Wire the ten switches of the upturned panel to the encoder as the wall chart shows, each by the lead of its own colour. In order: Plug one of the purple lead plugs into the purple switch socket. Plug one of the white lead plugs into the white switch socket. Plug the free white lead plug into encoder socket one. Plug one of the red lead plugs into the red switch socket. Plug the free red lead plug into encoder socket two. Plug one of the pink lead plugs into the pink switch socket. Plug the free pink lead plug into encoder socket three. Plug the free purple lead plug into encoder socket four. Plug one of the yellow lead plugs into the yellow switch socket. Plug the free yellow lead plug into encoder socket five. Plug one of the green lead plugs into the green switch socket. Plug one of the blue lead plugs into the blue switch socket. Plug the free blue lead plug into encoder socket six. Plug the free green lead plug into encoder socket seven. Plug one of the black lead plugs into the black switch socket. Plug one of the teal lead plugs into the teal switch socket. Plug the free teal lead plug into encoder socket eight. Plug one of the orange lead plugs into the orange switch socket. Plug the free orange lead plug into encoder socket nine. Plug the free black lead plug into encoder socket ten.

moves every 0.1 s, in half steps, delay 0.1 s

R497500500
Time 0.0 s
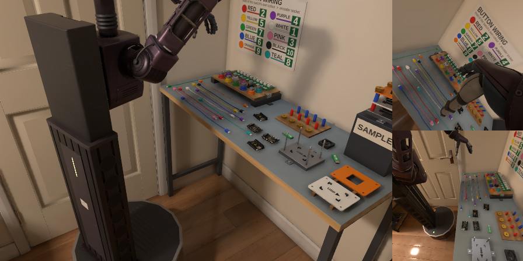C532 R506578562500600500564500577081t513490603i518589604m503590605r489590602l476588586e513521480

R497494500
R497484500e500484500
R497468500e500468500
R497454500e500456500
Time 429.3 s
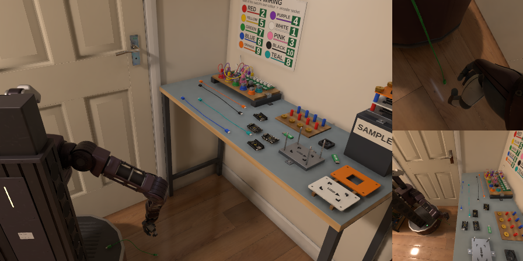C532 R446822505536587468429548551011t515522591i515556591m506536562r492533556l482533550e460715478

R500546500e500546500
R500542500e500544500
R498542499e500544500
R498544499e500544500
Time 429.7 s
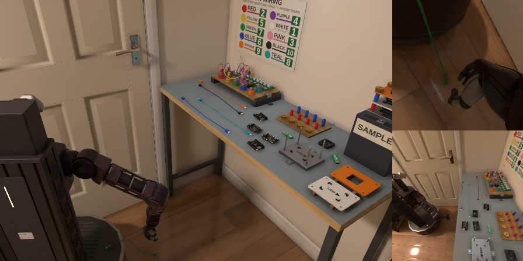C532 R446831505536587468429548551011t515522591i515556591m506536562r492533556l482533550e460724478

R500542500e500544500
R499534502e504536501
R500522500e506526499
R500512500e504514498
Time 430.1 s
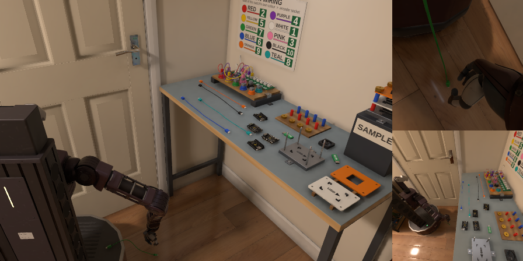C532 R446839505536587468429548551011t515522591i515556591m506536562r492533556l482533550e460732478

hold
hold
hold
R500514500501502498500
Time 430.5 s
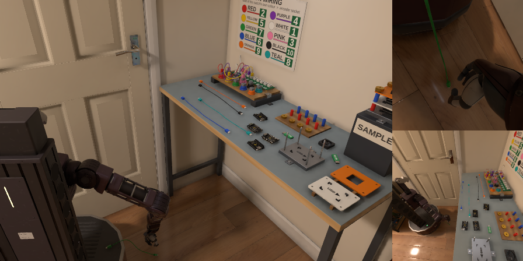C532 R446841505536587468429548551011t515522591i515556591m506536562r492533556l482533550e461734478

R503528500502504497500
R503540500502506497500
R502544501502506497500
R502544501504506498500
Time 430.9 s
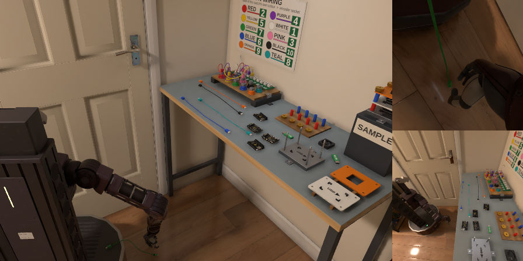C532 R446846505537587468431549553011t515522591i515556591m506536562r492533556l482533550e458738478

R504540501504506498500
R503530500
R502520501501502498500
R502510501501502498500
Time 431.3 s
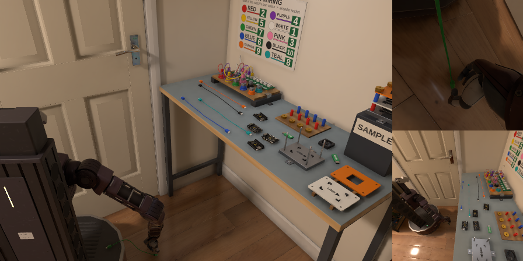C532 R447854505536588468434548557011t515522591i515556591m506536562r492533556l482533550e453744479

hold
hold
R498500499
hold
R498506499
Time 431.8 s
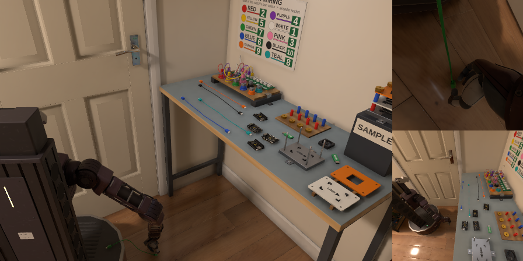C532 R447855505536587468434548558011t515522591i515556591m506536562r492533556l482533550e452746479

R498518499500498503500
R500524500
R500524500500498503500
R498518499
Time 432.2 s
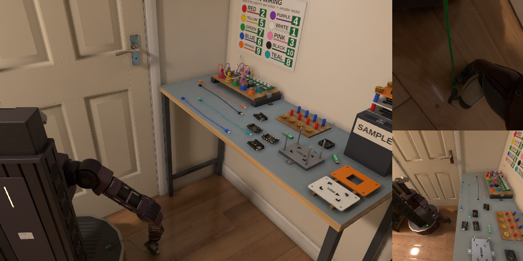C532 R447859505535588468433547557011t515522591i515556591m506536562r492533556l482533550e450748480

R500512500
hold
Ri499502502
Rt500505500i500497502
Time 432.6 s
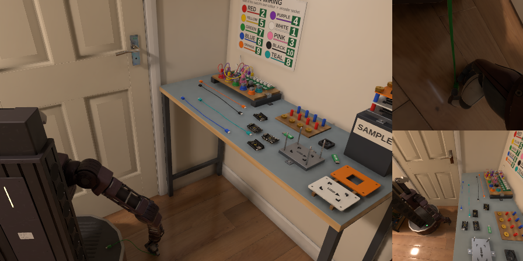C532 R447860505534589469432546557010t515522591i515554590m506536562r492533556l482533550e448750481

hold
Ri500497501
Rt500503500i500496501
Ri501496500
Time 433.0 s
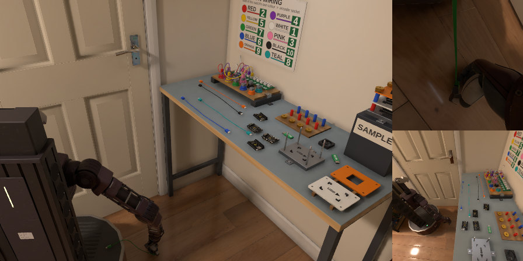C532 R446860505534589469432546558005t515527591i515552591m506536562r492533556l482533550e448750481

Rt500498500i500500499
Rt500501498i500498498r500500499
R502504497t500504497i500496498m500500497r500500497l501501498
hold
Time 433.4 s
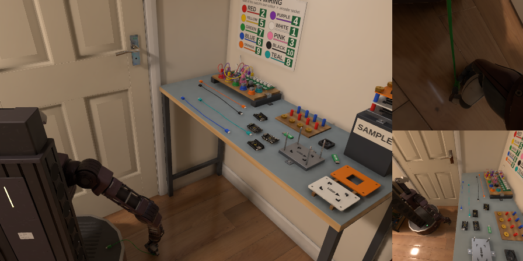C532 R447860505534589469433546558004t515526590i515550590m506536562r492534555l482533550e447750481

Rt501505498i501495499
Rm500500497r500500498l501500498
Rt501505498r500500498
Rt500506498m500500497r500500498l500500498
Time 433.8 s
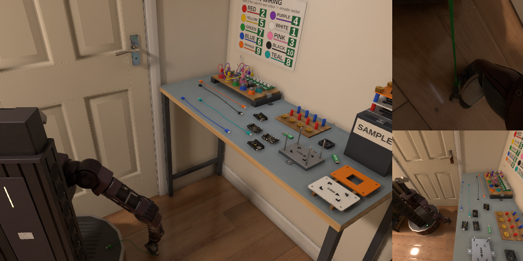C532 R447861505534589469433546558003t515527590i516549590m506537558r492534552l483533547e447750481

Rt501508497i501494498m500500497r500500498l500500498
R503500495t501513493i502489494r500500498
R503496495t502518490i503485491r500501498l500501498
R502488497i503484491m500501498
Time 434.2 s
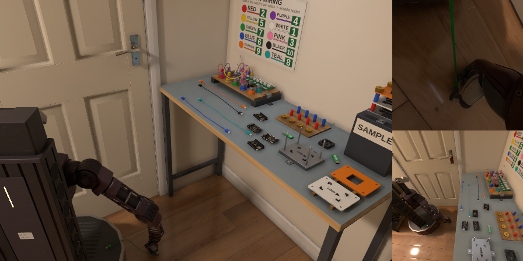C532 R447860505535589469433546557003t515527590i516549591m506537555r492533550l482533545e447750481

R501478498t502518489r500501498
R500462500i504484490l500501499
R498454499t502519489r500501499
R498466499
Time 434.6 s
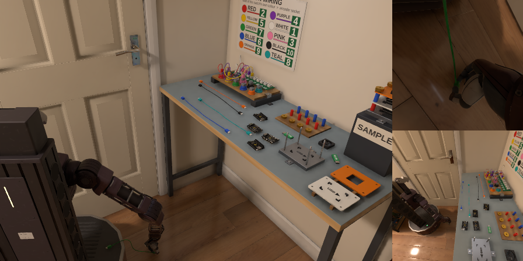C532 R447855505535588469433547557003t515527591i515549591m506538553r492534548l482535543e451746480

hold
R500498500
Rt502519488r499501499
hold
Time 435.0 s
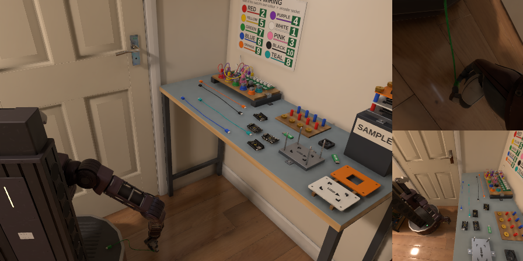C532 R447852505535588469433547557003t515528591i515549591m506538553r492535548l482535543e454743479

hold
hold
hold
hold
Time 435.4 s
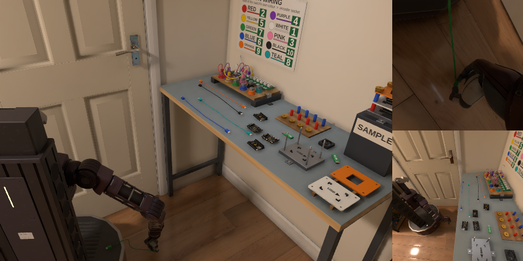C532 R447852505535588469433547557003t515528591i515549591m506538553r491536547l482535543e454743479

hold
hold
hold
hold
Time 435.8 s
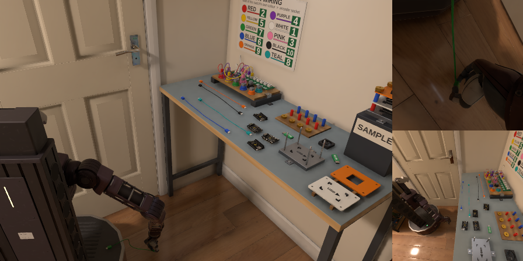C532 R447852505535588469433547557003t515528591i515549591m506538553r491536547l482535543e454743479

hold
R498496499
R498488499e502488504
R500480500e499480504
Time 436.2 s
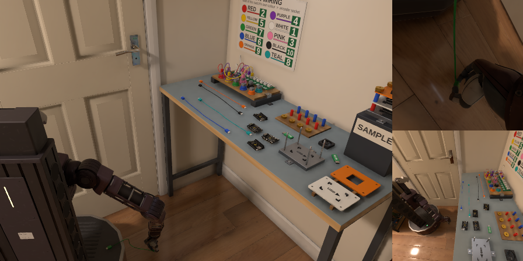C532 R447852505535588468433547557003t515528591i515549591m506538553r491536547l482535543e455743479

R500472503e498474503
R497468500e497468500
R498460499e500462500
R500452500e503454500
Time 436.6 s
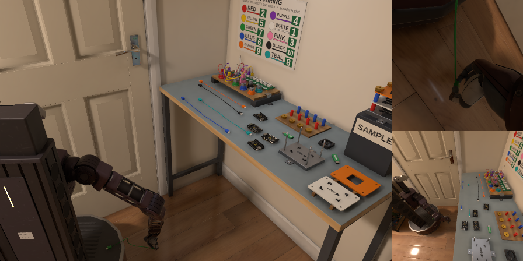C532 R447846505535588469433547557003t515528591i515549591m506538553r491536547l482535543e455737479

R500446500e506448499
R500444500e507446497
R498450499e504452498
R498456499e500456500
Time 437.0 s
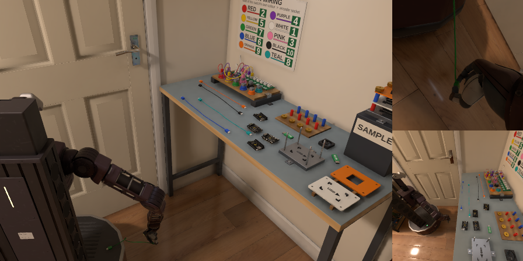C532 R447835505535588469433547557003t515528591i515549591m506538553r491536547l482535543e456727479

R499458502e499458502
R499456502e500456500
R500458500e500458500
R500458500e498460499
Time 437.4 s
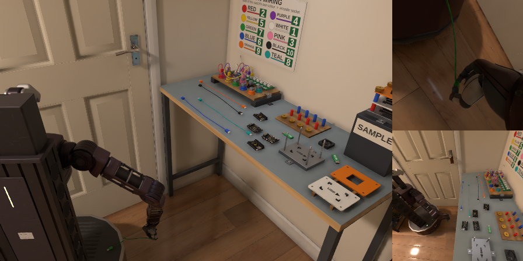C532 R447827505535588469433547557003t515528591i515549591m506538553r491536547l482535543e456719479

R500456500e500458500
R498456499e500456500
R498458499e499458502
R500458500e497460500
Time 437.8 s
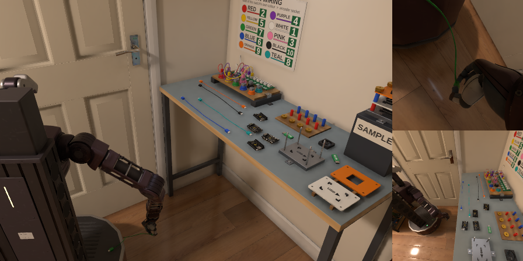C532 R447818505535588469433547557003t515528591i515549591m506538553r491536547l482535543e456710479

R500454500e500456500
R500454500e500454500
R497456500e499456502
R497452500e500454500
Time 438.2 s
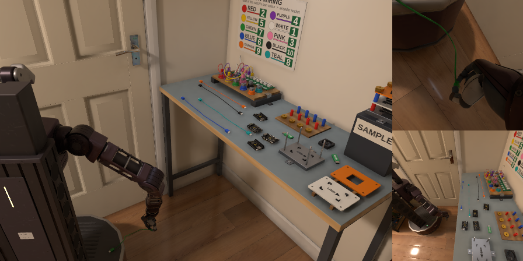C532 R447809505535588469433547557003t515528591i515549591m506538553r491536547l482535543e456701479

R498454499e500456500
R500456500e500456500
R500458500e499460502
R499454502e500456500
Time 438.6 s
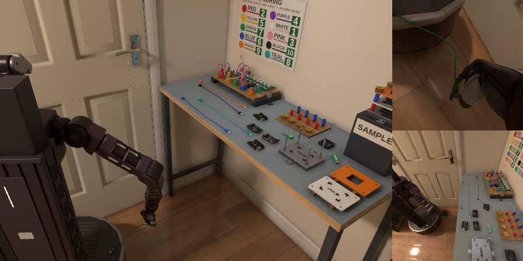C532 R447800505535588469433547557003t515528591i515549591m506538553r491536547l482535543e456692479

R500454500e500456500
R498454499e500454500
R498454499e500454500
R499454502e499456502
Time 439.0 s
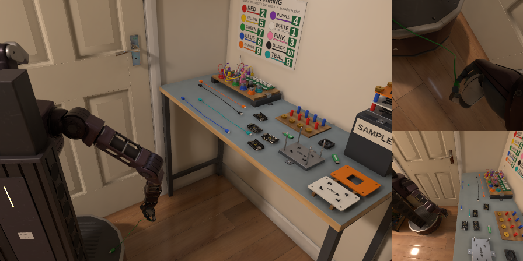C532 R447791505535588469433547557003t515528591i515549591m506538553r491536547l482535543e456683479

R499452502e500454500
R498454499e500456500
R498456499e500456500
R500456500e500456500
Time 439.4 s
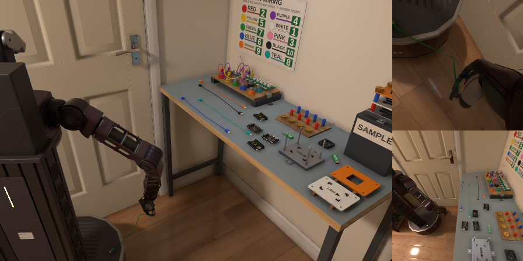C532 R447782505535588469433547557003t515528591i515549591m506538553r491536547l482535543e456674479

R499454502e500456500
R500456500e500458500
R498458499e500458500
R498460499e499460502
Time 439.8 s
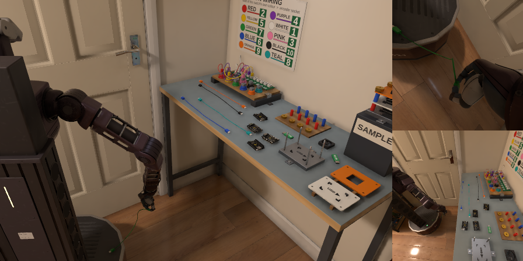C532 R447773505535588469433547557003t515528591i515549591m506538553r491536547l482535543e456665479

R497458500e499458502
R499460502e496462502
R499466502e492466501
R498474499e493472503
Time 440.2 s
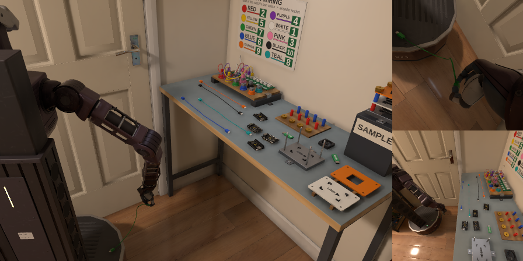C532 R447765505535588469433547557003t515528591i515549591m506538553r491536547l482535543e456657479

R498482499e496482502
R500488500e500490500
hold
hold
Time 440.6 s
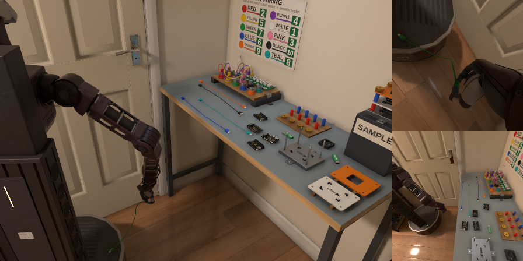C532 R447762505535588469433547557003t515528591i515549591m506538553r491536547l482535543e454653479

hold
hold
hold
hold
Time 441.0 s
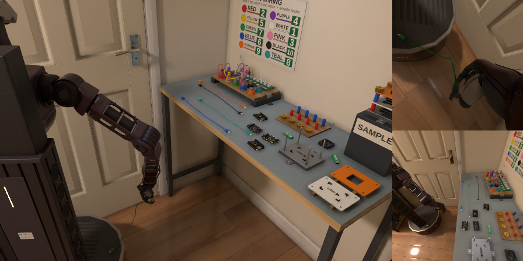C532 R447762505535588469433547557003t515528591i515549591m506538553r491536547l482535543e455653479

hold
hold
hold
hold
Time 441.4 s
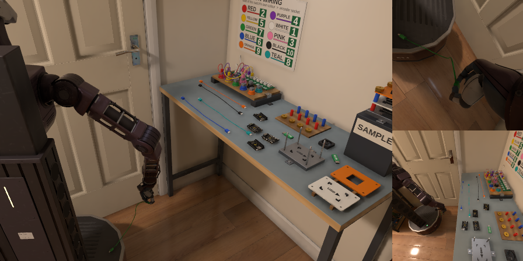C532 R447762505535588469433547557003t515528591i515549591m506538553r491536547l482535543e455653479

hold
hold
hold
hold
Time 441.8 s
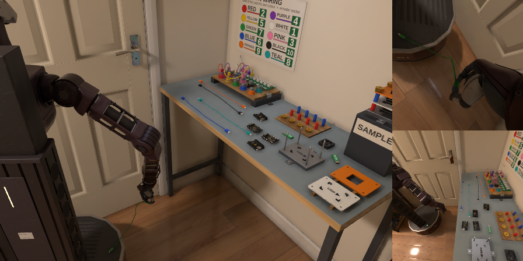C532 R447762505535588469433547557003t515528591i515549591m506538553r491536547l482535543e455653479

hold
hold
hold
hold
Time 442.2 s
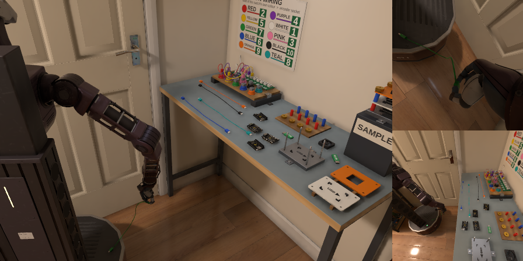C532 R447762505535588469433547557003t515528591i515549591m506538553r491536547l482535543e455653479

hold
hold
hold
hold
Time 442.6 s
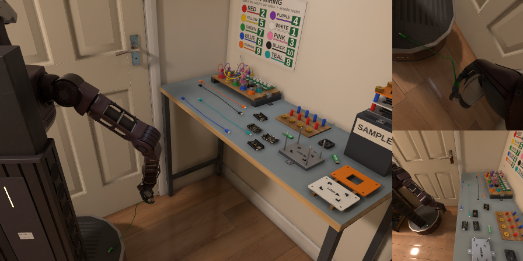C532 R447762505535588469433547557003t515528591i515549591m506538553r491536547l482535543e455653479

hold
hold
hold
R494496501
R490492500
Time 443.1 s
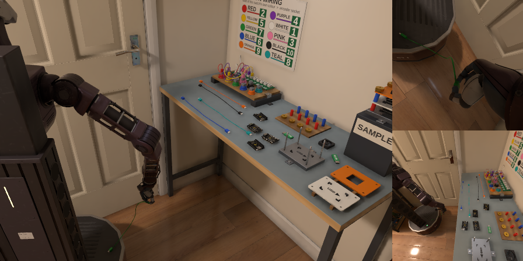C532 R447762505535588469433547557003t515528591i515549591m506538553r491536547l482535543e455653479

R486486500502502501500
R480480501502506504500
R473476500502508504500
R467472501502508504500
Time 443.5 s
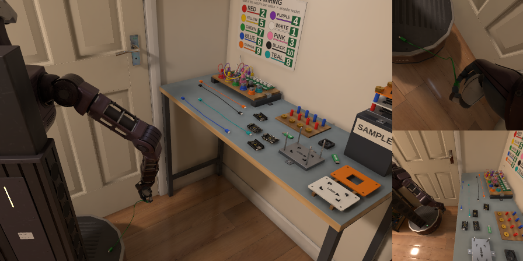C532 R445760505533589469433546559003t515528591i515549591m506538553r491536547l482535543e456651478

R463470501504510505500
R460470501504512505500
R460470498504514505500
R461468499505514506500
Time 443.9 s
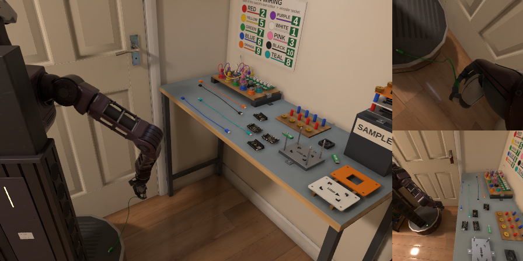C532 R438754505528591469436542564003t515528591i515549591m506538553r491536547l482535543e458648474

R463464501506516509500
R464460502506518509500
R470458501506518509500
R476456500506518509500
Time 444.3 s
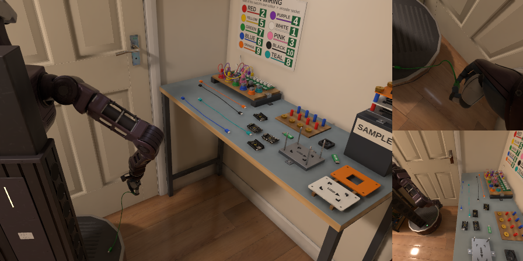C532 R430747505520593469442536573003t515528591i515549591m506538553r491536547l482535543e459646469

R483456500507520510500
R488458499507522510500
R496460499506522512500
R499460502506522512500
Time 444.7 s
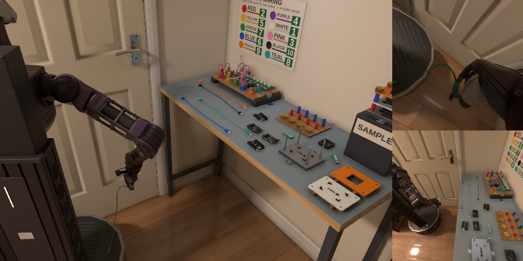C532 R426738505509596472450529582003t515528591i515549591m506538553r491536547l482535543e461641463

R500460503507522510500
R498460506507524510500
R498460513507524510500
R498460523507524510500
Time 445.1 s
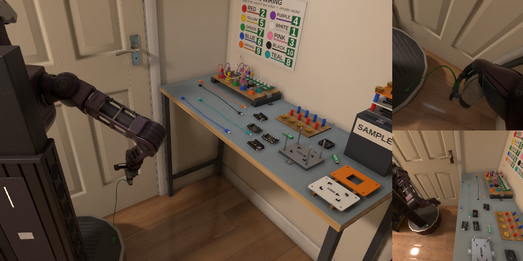C532 R426730506498597476462521590003t515528591i515549591m506538553r491536547l482535543e462635457

R499456536507522510500
R500454549509522511500
R499452560509522511500
R499448570506522512500
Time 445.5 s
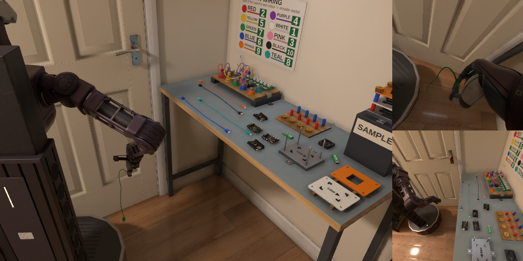C532 R425722513487598483476514596003t515528591i515549591m506538553r491536547l482535543e463632454

R498444579506522512500
R498442587506520509500
R498440589507520507500
R498438589507518507500
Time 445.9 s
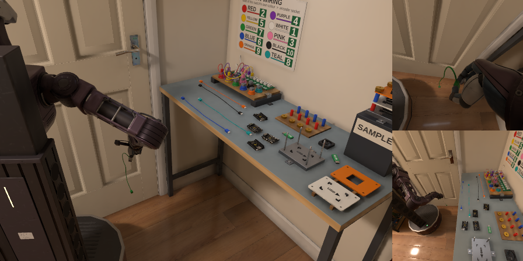C532 R425711528477597490490508599003t515528591i515549591m506538553r491536547l482535543e464633458

R497438584506516509500
R499440578507516507500
R498440565505514506500
R498440555505514506500
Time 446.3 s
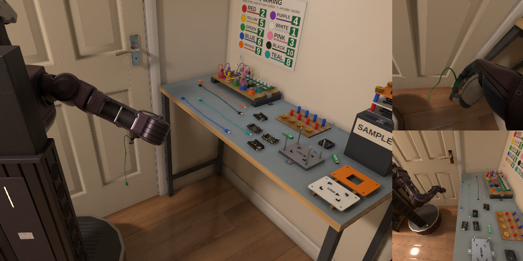C532 R425698545471596497501504600003t515528591i515549591m506538553r491536547l482535543e465634466

R497438542504512505500
R499440533504510505500
R498446520502506504500
R498452513503506502500
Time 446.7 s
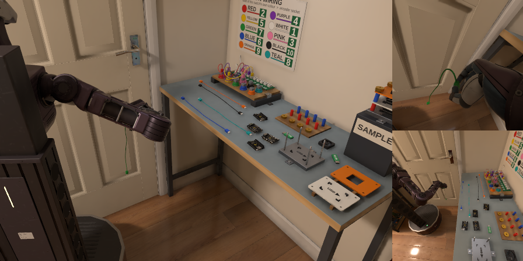C532 R425686555468595502510501600003t515528591i515549591m506538553r491536547l482535543e466633470

R499462504
R499468502502502501500
R497476500
R497482500
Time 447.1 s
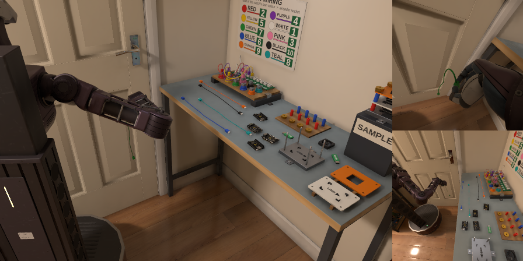C532 R425678556467594505513500599003t515528591i515549591m506538553r491536547l482535543e467631471

hold
hold
hold
hold
